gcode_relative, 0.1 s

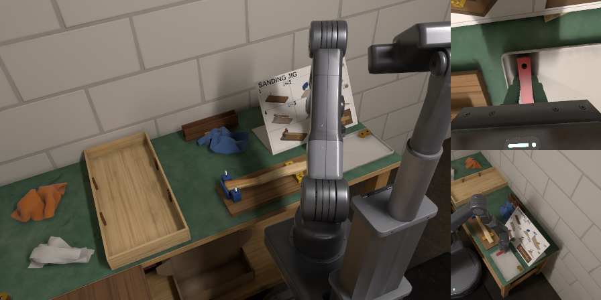R 443 -281 18, 0 0 -100, 3 -100 0, 21. Base. Camera -489 429 1050, 72 -22 -66, -36 -93 -7

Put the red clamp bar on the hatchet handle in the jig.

G91 G1 X-0.2 Y1.0 Z17.8 A0.0 B0.0 C0.0 S0.4
